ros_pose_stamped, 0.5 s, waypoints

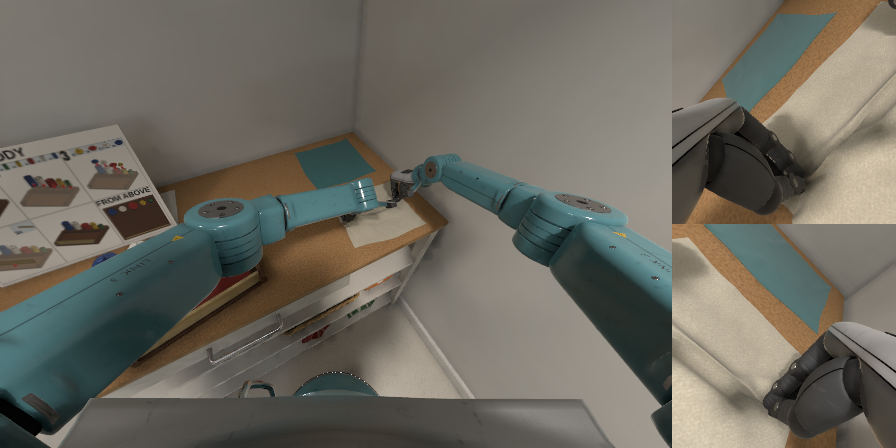R 680 -201 816, 1 0 -100, 90 43 1, 0, tips 12 40 122, 20 41 122, 5 45 123. L 597 -35 815, 1 0 -100, -95 -31 -1, 0, tips 15 -37 123, 21 -47 124, 4 -43 124. Base. Head 0 52. Camera 141 0 1359, 62 0 -79, 0 -100 0
right_pose: {position: {x: 0.6798, y: -0.2010, z: 0.8158}, orientation: {x: 0.534, y: 0.845, z: 0.004, w: 0.004}}
right_gripper: {position: 0.0000}
right_thumb: {thumb_x: 0.0118, thumb_y: 0.0401, thumb_z: 0.1217}
right_index: {index_x: 0.0202, index_y: 0.0409, index_z: 0.1221}
right_middle: {middle_x: 0.0046, middle_y: 0.0454, middle_z: 0.1230}
left_pose: {position: {x: 0.5969, y: -0.0350, z: 0.8152}, orientation: {x: -0.810, y: 0.586, z: -0.002, w: 0.003}}
left_gripper: {position: 0.0000}
left_thumb: {thumb_x: 0.0153, thumb_y: -0.0370, thumb_z: 0.1229}
left_index: {index_x: 0.0206, index_y: -0.0472, index_z: 0.1241}
left_middle: {middle_x: 0.0038, middle_y: -0.0430, middle_z: 0.1238}
base: {forward: 0.0000, left: 0.0000, turn_left: 0.000}
head: {pan: 0.002, tilt: 0.907}

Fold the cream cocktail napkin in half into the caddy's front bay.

right_pose: {position: {x: 0.6797, y: -0.2013, z: 0.8122}, orientation: {x: 0.534, y: 0.845, z: 0.003, w: 0.002}}
right_thumb: {thumb_x: 0.0188, thumb_y: 0.0674, thumb_z: 0.1081}
right_index: {index_x: 0.0182, index_y: 0.0243, index_z: 0.1121}
right_middle: {middle_x: 0.0055, middle_y: 0.0363, middle_z: 0.1189}
left_pose: {position: {x: 0.5970, y: -0.0344, z: 0.8127}, orientation: {x: -0.811, y: 0.586, z: 0.000, w: 0.003}}
left_thumb: {thumb_x: 0.0195, thumb_y: -0.0673, thumb_z: 0.1081}
left_index: {index_x: 0.0187, index_y: -0.0266, index_z: 0.1131}
left_middle: {middle_x: 0.0055, middle_y: -0.0354, middle_z: 0.1186}
base: {forward: -0.0001, left: 0.0002, turn_left: 0.000}
head: {pan: 0.000, tilt: 0.907}
